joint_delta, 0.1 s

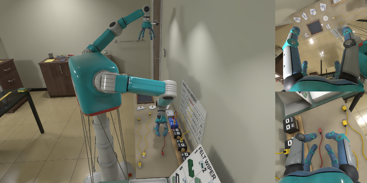R joints 73 36 -114 88 89 -90 -21, 330 -330 104, -38 -61 -69, -14 78 -61, 35, tips 0 -24 123, 24 0 123, 0 25 123, -24 0 123. L joints 122 39 -88 38 -64 115 -62, 530 217 652, 0 0 -100, 0 -100 0, 126, tips 0 73 123, 73 0 123, 0 -73 123, -73 0 123. Torso joints 604. Base. Camera -162 -1034 868, 38 81 -45, 90 -44 -4

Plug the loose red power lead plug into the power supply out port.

R483484476473498471426501t500501499i500500500m500500500r500500500 L500500500501500500500500 B500500500
